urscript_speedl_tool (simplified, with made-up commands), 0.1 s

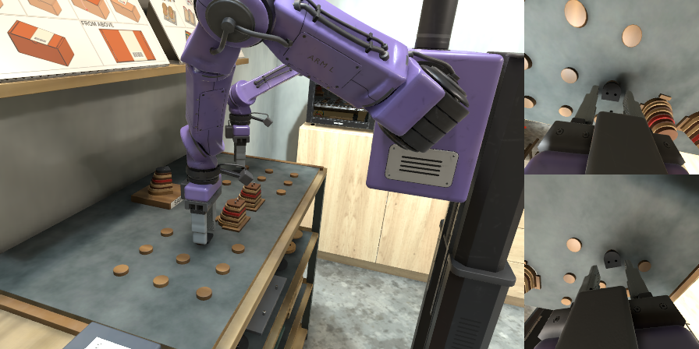R -57 379 1112, 0 100 0, -18 0 98, 47. L -109 403 696, 0 100 0, 20 0 98, 47. Base. Camera 443, 2 36 93, 100 -4 0

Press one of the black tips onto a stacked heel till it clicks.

right: speedl(in_tool([0.000, 0.000, 0.000, 0.00, 0.00, 0.00]), a=5)
right: rq_move(127)
left: speedl(in_tool([0.001, 0.001, 0.006, 0.01, -0.02, 0.01]), a=5)
left: rq_move(128)
set_base([0.000, 0.000, 0.00])
